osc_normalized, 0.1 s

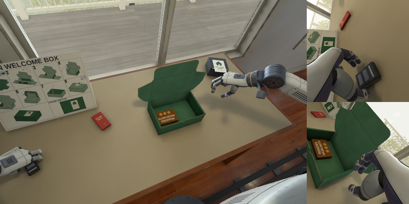R 510 -242 199, 15 13 -98, 76 62 20, 34, tips 15 22 124, 24 71 125, 6 71 125, -10 40 66, -21 39 60. L 534 618 34, 29 11 -95, -36 93 0, 65, tips 15 -7 124, 24 -87 125, 7 -87 125, -10 -40 66, -22 -39 60. Base. Camera 180 275 775, 52 -28 -80, -37 -92 9

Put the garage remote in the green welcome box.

[0.000, 0.000, 0.000, 0.000, 0.000, 0.000, 0.30, 0.000, 0.000, 0.000, 0.000, 0.000, 0.000, 0.000, 0.000, 0.000, 0.000, 0.000, 0.000, 0.000, 0.000, 0.000, -0.005, -0.001, -0.030, 0.000, 0.000, 0.000, -0.16, 0.000, -0.007, 0.000, 0.000, 0.007, 0.000, 0.000, 0.007, 0.000, 0.000, 0.000, 0.000, 0.000, 0.000, 0.000, 0.000, 0.000, 0.000]
